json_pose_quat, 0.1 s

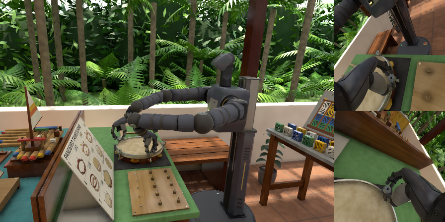R 707 31 70, 0 0 -100, 95 -32 0, 25, tips 15 26 124, 24 67 125, 5 66 124, -10 42 56, -22 42 51. L 538 243 71, 0 0 -100, 68 73 0, 26, tips 16 -25 124, 24 -66 125, 6 -67 125, -10 -43 56, -22 -42 51. Base. Camera 652 1300 581, -17 -95 -26, -99 17 4
{"right": {"position": [0.707, 0.031, 0.070], "rotation": [0.000, -0.812, -0.584, 0.001], "gripper": 0.025, "thumb": [0.015, 0.026, 0.124], "index": [0.024, 0.067, 0.125], "middle": [0.005, 0.066, 0.124], "ring": [-0.010, 0.042, 0.056], "little": [-0.022, 0.042, 0.051]}, "left": {"position": [0.538, 0.243, 0.071], "rotation": [0.002, -0.366, -0.931, -0.002], "gripper": 0.026, "thumb": [0.016, -0.025, 0.124], "index": [0.024, -0.066, 0.125], "middle": [0.006, -0.067, 0.125], "ring": [-0.010, -0.043, 0.056], "little": [-0.022, -0.042, 0.051]}, "base": [0.000, 0.000, 0.000]}

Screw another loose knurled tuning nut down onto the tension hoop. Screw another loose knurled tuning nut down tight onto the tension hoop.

{"right": {"position": [0.706, 0.030, 0.070], "rotation": [0.000, -0.692, -0.722, 0.002], "gripper": 0.033, "thumb": [0.015, 0.023, 0.124], "index": [0.024, 0.071, 0.125], "middle": [0.006, 0.071, 0.125], "ring": [-0.010, 0.041, 0.060], "little": [-0.021, 0.040, 0.056]}, "left": {"position": [0.537, 0.243, 0.071], "rotation": [0.002, -0.182, -0.983, -0.001], "gripper": 0.033, "thumb": [0.016, -0.023, 0.124], "index": [0.024, -0.071, 0.125], "middle": [0.006, -0.070, 0.125], "ring": [-0.010, -0.040, 0.061], "little": [-0.022, -0.041, 0.054]}}
